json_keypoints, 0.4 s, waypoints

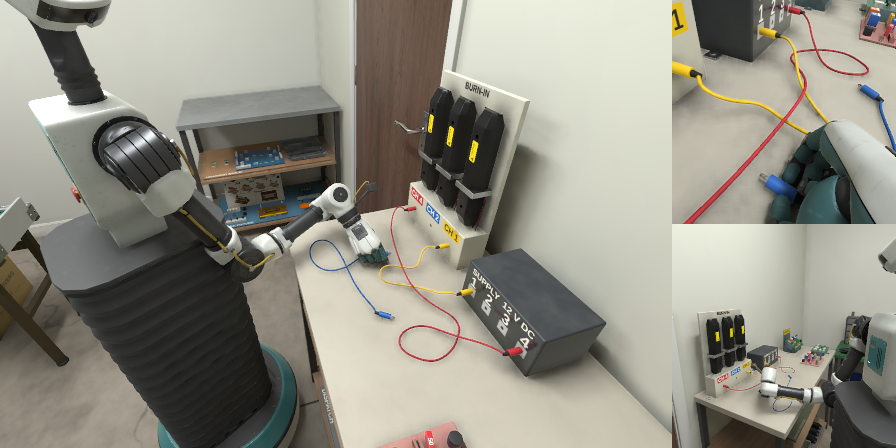R 476 -387 -2, 43 -21 -88, -44 -90 0, 4, tips 18 33 107, 18 61 108, 7 44 74, -10 40 66, -22 39 59. Base. Camera -114 -837 660, 54 60 -59, 72 -69 -3
{"arm": {"points": [424.3, -362.2, 103.9, 481.0, -376.0, -1.7, 470.4, -398.0, -1.7], "thumb": [17.8, 32.7, 106.6], "index": [18.0, 60.5, 108.0], "middle": [6.6, 43.7, 74.1], "ring": [-9.5, 40.3, 65.6], "little": [-21.6, 38.7, 59.3]}, "base": [0.0, 0.0, 0.000]}

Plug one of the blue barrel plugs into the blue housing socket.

{"arm": {"points": [424.4, -362.3, 104.1, 480.4, -377.7, -1.5, 471.2, -396.7, -1.5], "thumb": [17.7, 34.6, 104.8], "index": [18.3, 55.1, 106.4], "middle": [6.6, 43.7, 73.1], "ring": [-9.6, 40.3, 65.2], "little": [-20.6, 39.7, 58.3]}, "base": [0.2, -0.1, 0.000]}
